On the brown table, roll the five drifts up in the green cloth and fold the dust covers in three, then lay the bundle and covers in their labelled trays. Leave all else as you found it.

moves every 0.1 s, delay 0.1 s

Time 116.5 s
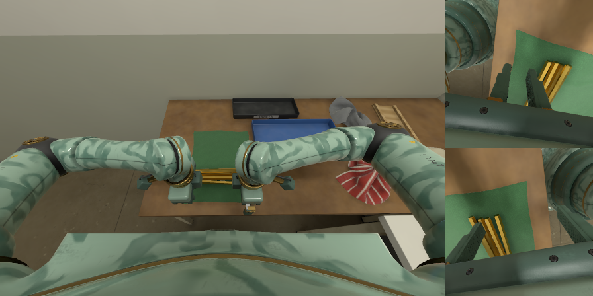C558 R521618285500600500499500400110e591569299 L480618285504600497500503600024e405572292 E500558

L496501500502501503500e502495504
Le501497502
hold
hold
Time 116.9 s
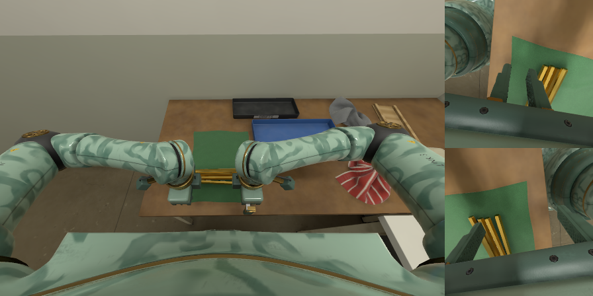C558 R521619285500600500499500400110e591569299 L478618285500600500501500600024e406570294 E500558

hold
R500502499500500500491 L501502500
R500504499500500500465 L501504500
R499508499 L501508500
R499512499500499500460 L502512500500500500497
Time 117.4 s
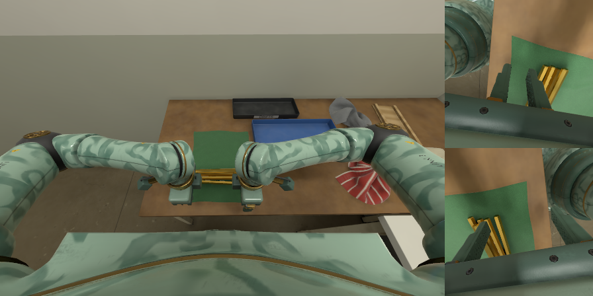C558 R521620285500600500499500400077e591570298 L478619285500600500501500600024e406571294 E500558

R499516498500499500461 L503515500
R499517498500500500477 L503517501
R499518499 L502518501
R499518499 L501518500
